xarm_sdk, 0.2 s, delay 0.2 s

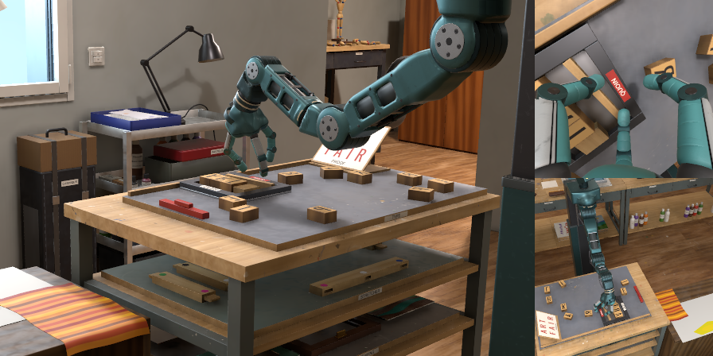R 673 -105 928, 0 -38 -93, -87 -46 18, 58, tips 0 -37 152, 32 19 152, -32 19 152. Base. Camera -729 1382 1347, 66 -72 -22, -73 -68 3
arm.set_servo_cartesian([673.1, -104.7, 927.5, 168.7, -19.1, -58.6])
arm.set_gripper_position(334)
arm.move_thumb(0.0, -37.4, 152.3)
arm.move_index(32.3, 18.7, 152.1)
arm.move_middle(-32.3, 18.6, 152.5)
base.move(0.0, 0.0, 0.0)

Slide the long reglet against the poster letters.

arm.set_servo_cartesian([671.3, -106.0, 924.6, 168.7, -18.9, -60.0])
arm.set_gripper_position(335)
arm.move_thumb(0.0, -36.9, 152.4)
arm.move_index(32.8, 18.5, 152.2)
arm.move_middle(-32.7, 18.5, 152.5)
